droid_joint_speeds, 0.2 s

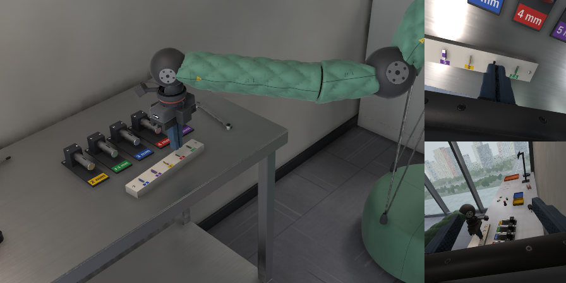R joints 39 10 -26 94 -111 46 -30, 917 87 431, 48 87 -7, 87 -48 -6, 110. L joints 37 26 -13 65 28 -98 141, 907 489 55, 0 0 -100, -63 -78 0, 3. Torso joints 849. Camera 767 1635 863, 4 -82 -57, -100 -1 -4

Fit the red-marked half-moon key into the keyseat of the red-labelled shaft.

[0.00, 0.00, 0.00, -0.01, 0.01, 0.00, -0.01, 0.00, 0.17, -0.12, -0.07, -0.04, -0.06, -0.11, -0.01, 1.00, -0.001]
